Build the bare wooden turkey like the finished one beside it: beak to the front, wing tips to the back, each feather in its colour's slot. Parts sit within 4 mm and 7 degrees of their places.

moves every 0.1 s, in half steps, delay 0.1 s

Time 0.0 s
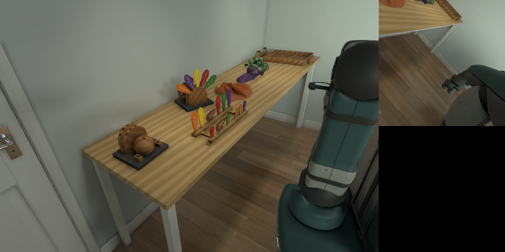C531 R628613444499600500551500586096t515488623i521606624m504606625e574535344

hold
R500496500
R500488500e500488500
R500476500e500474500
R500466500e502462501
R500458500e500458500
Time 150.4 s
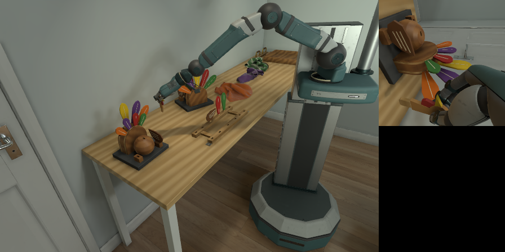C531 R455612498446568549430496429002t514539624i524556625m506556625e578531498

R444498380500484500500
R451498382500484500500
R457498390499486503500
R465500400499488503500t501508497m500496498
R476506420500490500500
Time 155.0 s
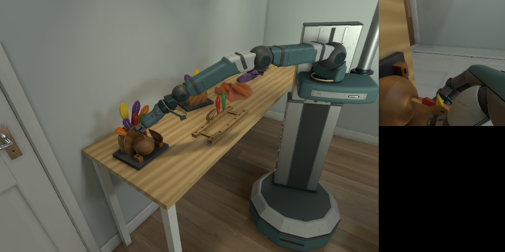C531 R440627461438568539443496418015t515532624i524562625m506562625e569564483

R502442506
R512424523495506497500t500498500
R525426544487514494500
R541438573480522490500
R557454597475530487500
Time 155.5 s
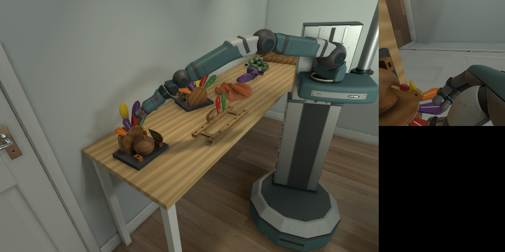C531 R445610470444573539435491424019t515530624i524564625m506564625e573543487

R567472608470536487500
R572486611468538485500
R578496609468540485500
R584502607467542488500
R589506605467544488500
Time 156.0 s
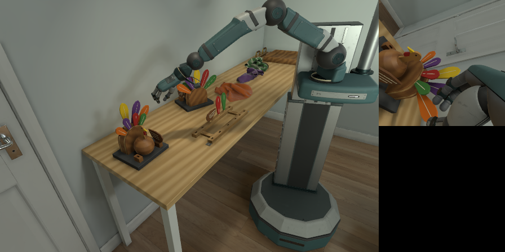C531 R469607500468590529411481459020t515529624i524564625m506564625e585520499

R592510602467544488500
R597514597465546490500
R600516593465548490500
R605516590463550491500
R608518585464552493500
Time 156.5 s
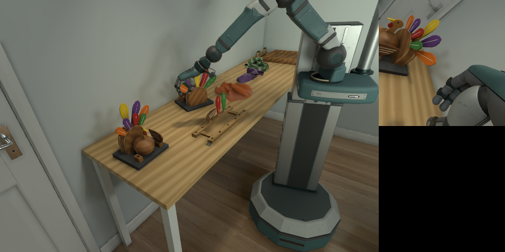C531 R493611520482598511402482502020t515529624i524564625m506564625e597507509

R612522579465552495500
R615524574465554495500
R616530565465556495500
R614540557465554497500
R594560543474544498500
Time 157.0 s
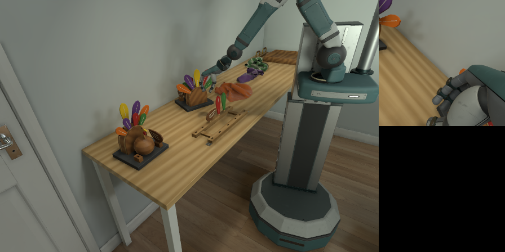C531 R523618537484598486415494553020t515529624i524564625m506564625e609500515

R566580527482530497500
R536590513491516499500
R515584506
R505570503
R503552501
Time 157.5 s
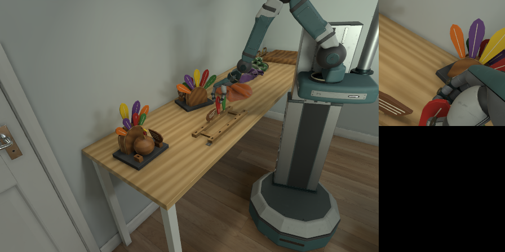C531 R533639539482596480424499565020t515529624i524564625m506564625e599508521

R502528499
hold
R500500500
hold
Rt500505500i500496500m500495500
hold
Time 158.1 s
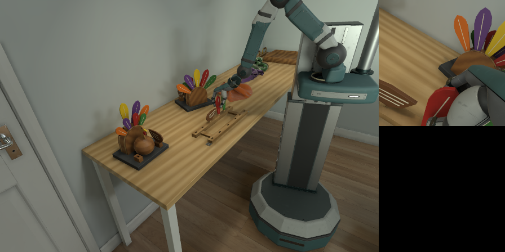C531 R533643539482596480424499565019t515530624i524564625m506564625e597511522

Rt500505500m500495500
Rt500504500i500496500m500495500
Rt500504500i500496500m500495500
Rt500504500i500496500m500495500
Rt500504500i500496500m500495500
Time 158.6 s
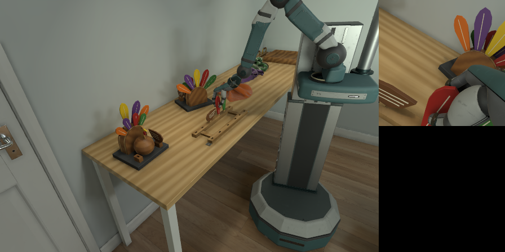C531 R533642539482596480424499565005t515537624i524557625m506556626e597511522

Rt500499500i500496500m500500499
Rt500501499i500499500m500499499
Rt501506498m500497498
Rt501511497i499499499m500495498
Rt501511497i499497498m500495498
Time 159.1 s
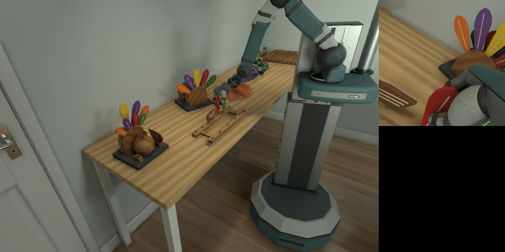C531 R533642539482596480424499565003t515538624i524556625m506555625e597511522

Ri499496498
hold
hold
R500476500
R496454499
R480438496502494499500
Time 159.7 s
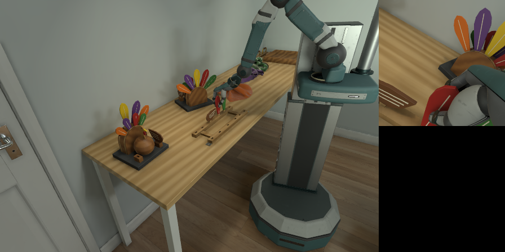C531 R533639539482596480424499565002t515538624i524556625m507555625e600508521

R459434490506486498500
R435432481510478497500
R418430474511474496500
R409430467513470496500
R403430460514468498500
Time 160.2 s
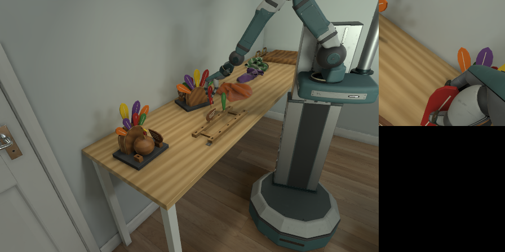C531 R518621536488598485414497551002t515538624i524556625m507555625e604503515

R400432453515468499500
R400436446515468499500
R403438441516468499500
R404438439516468499500
R407440436515468499500
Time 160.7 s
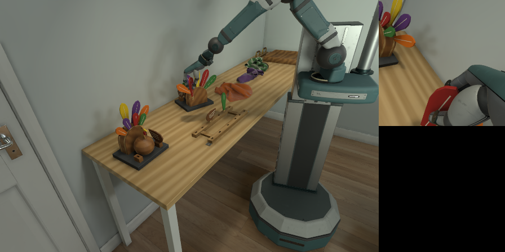C531 R491604523493600497403494522002t515538624i524556625m507555625e597508509

R408442431515468501500
R409444429515470501500
R412444426513470502500
R421448427513472502500
R431452432511474503500
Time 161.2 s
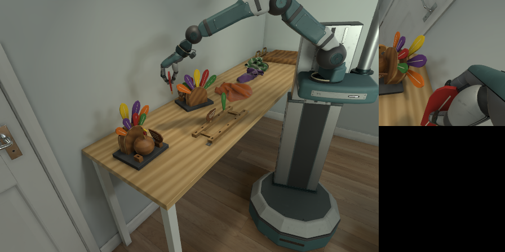C531 R468589505493599509400494492002t515538624i524556625m507555625e585520503

R442460439509478503500
R452468449508482504500
R472480471
R490490489
hold
